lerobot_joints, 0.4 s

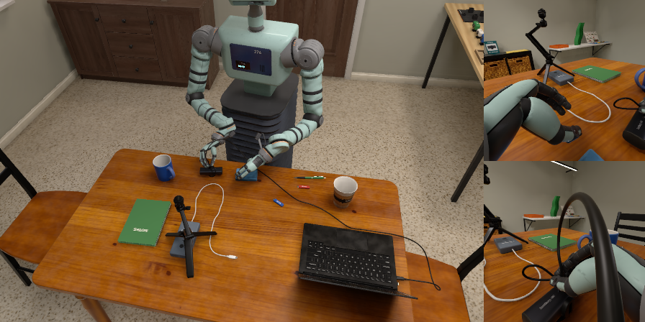R joints 14 17 -54 105 105 87 -77, 446 -63 57, 68 35 -64, 62 -75 24, 2, tips 17 32 104, 17 45 104, 4 49 106. L joints 6 11 -11 109 52 -57 37, 461 88 83, 12 -68 -72, -99 0 -16, 29, tips 13 -18 104, 18 -59 105, 3 -60 105. Torso joints 265. Base. Camera 1402 538 1151, -65 -30 -69, -39 92 -4
{"right_j1.pos": 14.4, "right_j2.pos": 17.2, "right_j3.pos": -53.6, "right_j4.pos": 104.5, "right_j5.pos": 105.4, "right_j6.pos": 87.5, "right_j7.pos": -76.7, "right_grip.pos": 2, "right_thumb_x.pos": 16.9, "right_thumb_y.pos": 32.4, "right_thumb_z.pos": 103.9, "right_index_x.pos": 17.0, "right_index_y.pos": 44.8, "right_index_z.pos": 104.4, "right_middle_x.pos": 4.0, "right_middle_y.pos": 48.8, "right_middle_z.pos": 106.0, "left_j1.pos": 6.2, "left_j2.pos": 11.4, "left_j3.pos": -11.4, "left_j4.pos": 108.5, "left_j5.pos": 52.4, "left_j6.pos": -57.5, "left_j7.pos": 37.4, "left_grip.pos": 35, "left_thumb_x.pos": 12.5, "left_thumb_y.pos": -18.4, "left_thumb_z.pos": 104.2, "left_index_x.pos": 17.7, "left_index_y.pos": -59.4, "left_index_z.pos": 105.3, "left_middle_x.pos": 3.3, "left_middle_y.pos": -59.7, "left_middle_z.pos": 105.1, "t1.pos": 264.6, "forward.pos": 0.0, "left.pos": 0.0, "turn_left.pos": 0.0}

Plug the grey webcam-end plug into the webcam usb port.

{"right_j1.pos": 14.5, "right_j2.pos": 16.9, "right_j3.pos": -53.9, "right_j4.pos": 103.3, "right_j5.pos": 105.4, "right_j6.pos": 87.1, "right_j7.pos": -75.7, "right_grip.pos": 0, "right_thumb_x.pos": 15.2, "right_thumb_y.pos": 48.9, "right_thumb_z.pos": 97.1, "right_index_x.pos": 16.5, "right_index_y.pos": 34.1, "right_index_z.pos": 99.8, "right_middle_x.pos": 4.2, "right_middle_y.pos": 40.6, "right_middle_z.pos": 102.6, "left_j1.pos": 6.3, "left_j2.pos": 11.5, "left_j3.pos": -11.4, "left_j4.pos": 108.4, "left_j5.pos": 52.5, "left_j6.pos": -57.5, "left_j7.pos": 37.5, "left_grip.pos": 36, "left_thumb_x.pos": 12.6, "left_thumb_y.pos": -18.1, "left_thumb_z.pos": 103.8, "left_index_x.pos": 17.9, "left_index_y.pos": -59.2, "left_index_z.pos": 105.4, "left_middle_x.pos": 3.0, "left_middle_y.pos": -59.9, "left_middle_z.pos": 105.3, "t1.pos": 264.2, "forward.pos": 0.0, "left.pos": 0.0, "turn_left.pos": 0.0}
